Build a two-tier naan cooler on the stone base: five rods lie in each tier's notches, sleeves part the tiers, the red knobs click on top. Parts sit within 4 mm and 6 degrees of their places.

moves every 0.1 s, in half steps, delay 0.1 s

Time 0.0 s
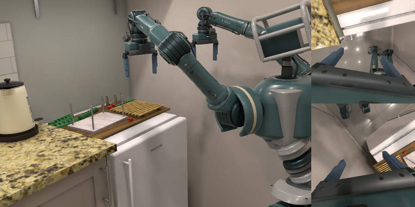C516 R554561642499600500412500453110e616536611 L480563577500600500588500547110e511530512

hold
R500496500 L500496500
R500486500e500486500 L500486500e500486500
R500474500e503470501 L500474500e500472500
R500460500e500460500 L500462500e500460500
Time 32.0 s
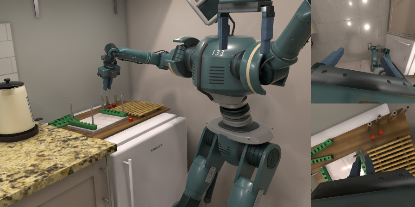C516 R431598677482594529576495565015e507564692 L545526436500600500444500583110e607493474

R519512532499538490500e495462504
R519514532499536490500e497464503
R521514533496536489500e496474501
R521514531496536489500e494476500
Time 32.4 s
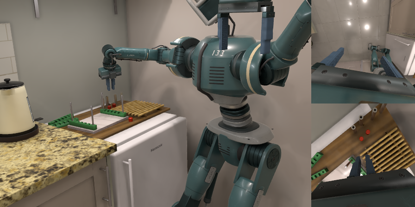C516 R436601685500595530591488539015e506557692 L545526436500600500444500583110e607493474

R519516532494536489500e494478500
R518516530495536491500
R520516529493536492500
R520518529493536490500e496488499
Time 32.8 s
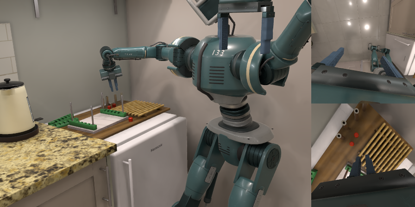C516 R440604692514596525597482514015e506554692 L545526436500600500444500583110e607493474

R518518530490536489500e496486499
R517518528489536491500
R517520526489534491500
R517520526489534491500
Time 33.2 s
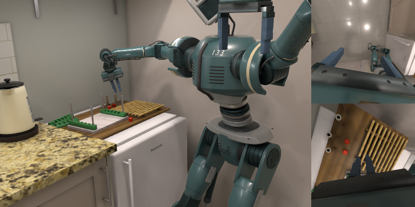C516 R444608698526596512596475490015e504552692 L545526436500600500444500583110e607493474

R515522527488534489500
R515522527486534490500
R514522525486534488500
R514522523487532487500
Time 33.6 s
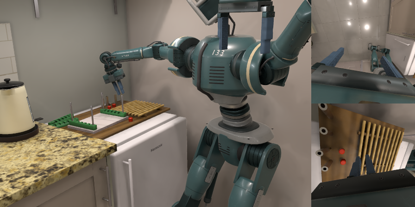C516 R447612703533594497590467471015e501552691 L545526436500600500444500583110e607493474

R511526522487532485500
R513528521486532483500
R512532519486530483500
R511534520487528485500
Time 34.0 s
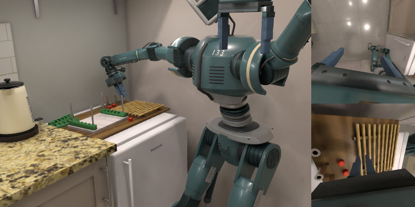C516 R450618707541589478576454455015e491553687 L545526436500600500444500583110e607493474

R507530515491520490500
R501524510497512497500
R500514506
hold
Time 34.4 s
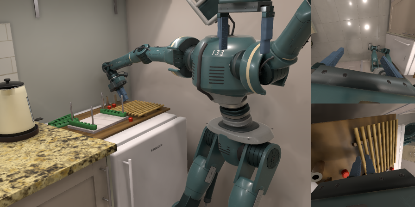C516 R451624710543585468567447449015e482554681 L545526436500600500444500583110e607493474

hold
hold
R498510486500502500500
R495520470
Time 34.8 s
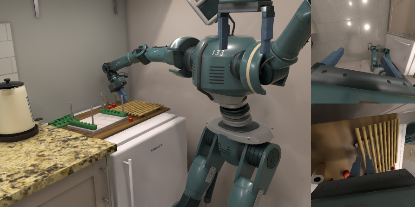C516 R451624710543585468567447448015e482554681 L545526436500600500444500583110e607493474

R493522465
R491520467
R493514477
R496508489
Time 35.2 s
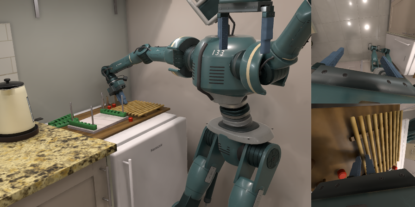C516 R449629703542585468567447448015e484554683 L545526436500600500444500583110e607493474

hold
hold
R500500500500500500494
hold
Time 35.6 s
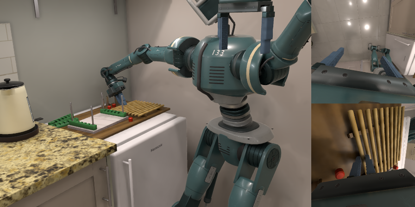C516 R449629702542585468567447448011e484554683 L545526436500600500444500583110e607493474

hold
R500500500500500500496
hold
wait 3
R500482500
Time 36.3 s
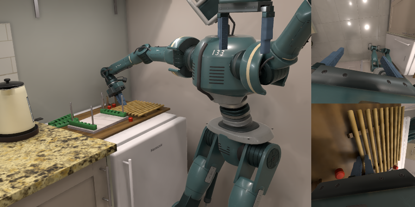C516 R449629702542585468567447448011e484554683 L545526436500600500444500583110e607493474

R499462498501500502500
R501436496504500505500
R499414492507500510500
R495404478511500515500
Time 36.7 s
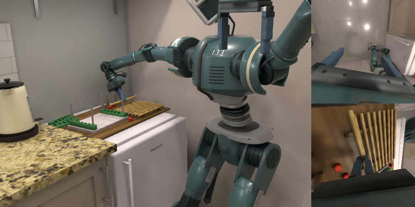C516 R449617701539587470569451447011e494553688 L545526436500600500444500583110e607493474

R490404461514500518500e565474525 Le500500500
R485416442514498518500e549460516 Le500500500
R482430424512498517500e530452507
R479448408507498510500e513464500
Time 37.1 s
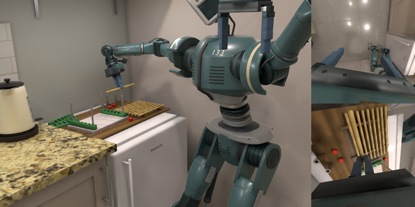C516 R445597688525595482576469442011e505545692 L545526436500600500444500583110e607493474

R478460398504498505500e488484495
R475472395497498499500
R474482393494498494500
R473492391493498490500
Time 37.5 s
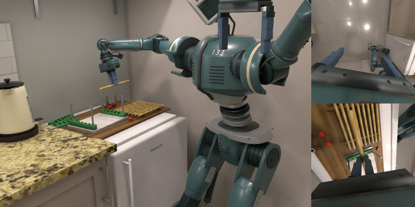C516 R440592665527594481576467444011e500544690 L545526436500600500444500583110e607492474

R473500391492498488500
R476508392489498485500
R476516394487498485500
R477524402489498487500
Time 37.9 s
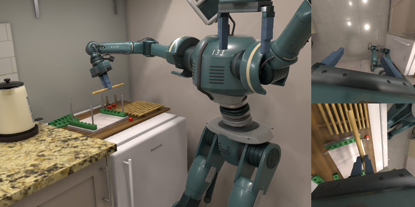C516 R434594643537589474573455448011e486548683 L545526436500600500444500583110e607492474

R480534418489498487500
R488556449490498489500
R495578478493500492500
R501590496496502493500
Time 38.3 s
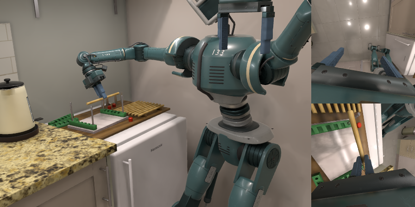C516 R432607633544584470569446451011e477552677 L545526436500600500444500583110e607492474

R500592500496500495500
R501572502
R501546502
R501522502
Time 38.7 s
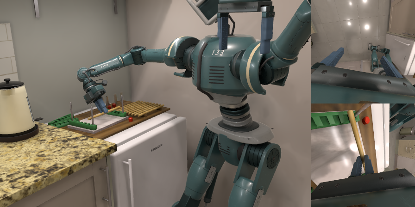C516 R432620634546583469568444452011e475555675 L545526436500600500444500583110e607492474

hold
hold
hold
R500508500
R500516500
